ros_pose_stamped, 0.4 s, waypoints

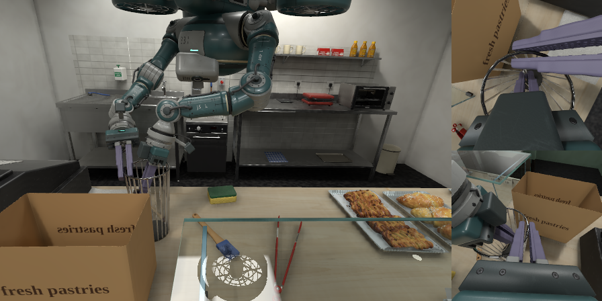R 459 134 1115, 39 77 -50, 88 -47 -5, 9. L 430 148 1051, 38 -8 -92, -32 -95 -5, 6. Camera 685 656 1395, -70 -61 -37, -67 74 4
right_pose: {position: {x: 0.4594, y: 0.1343, z: 1.1146}, orientation: {x: -0.750, y: -0.434, z: -0.417, w: 0.274}}
right_gripper: {position: 0.0091}
left_pose: {position: {x: 0.4301, y: 0.1482, z: 1.0513}, orientation: {x: 0.966, y: -0.164, z: 0.198, w: 0.008}}
left_gripper: {position: 0.0062}

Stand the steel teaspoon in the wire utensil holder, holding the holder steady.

right_pose: {position: {x: 0.4585, y: 0.1342, z: 1.1148}, orientation: {x: -0.752, y: -0.431, z: -0.416, w: 0.276}}
right_gripper: {position: 0.0071}
left_pose: {position: {x: 0.4234, y: 0.1556, z: 1.0913}, orientation: {x: 0.949, y: -0.162, z: 0.270, w: 0.011}}
left_gripper: {position: 0.0041}
